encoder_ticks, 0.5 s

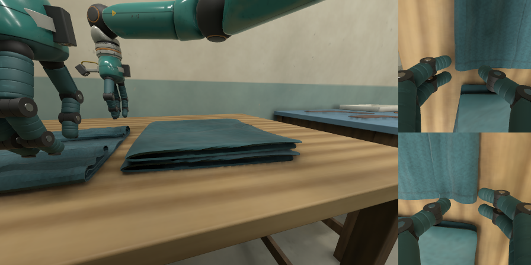R joints 123 39 -75 58 -83 96 -115, 632 -80 69, -7 1 -100, 94 -33 -7, 35, tips 0 -27 145, 12 25 147, -12 26 146. L joints 117 43 -65 118 -88 97 81, 402 4 69, 7 -1 -100, 94 -34 7, 34, tips 0 26 145, 12 -25 147, -12 -25 147. Torso joints 326. Base. Head -34 15. Camera 165 -53 116, 80 -54 -26, -56 -83 0
3442,2496,1191,2704,1109,3142,739,35,0,-27,145,12,25,147,-12,26,146,3382,2540,1306,3392,1047,3156,2970,34,0,26,145,12,-25,147,-12,-25,147,326,0,0,2048,1659,2218

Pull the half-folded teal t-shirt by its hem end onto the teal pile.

3436,2495,1189,2702,1107,3136,740,35,0,-27,146,12,25,147,-12,26,146,3374,2538,1300,3395,1036,3151,2971,34,0,26,146,12,-25,147,-12,-25,146,326,0,0,2048,1660,2218
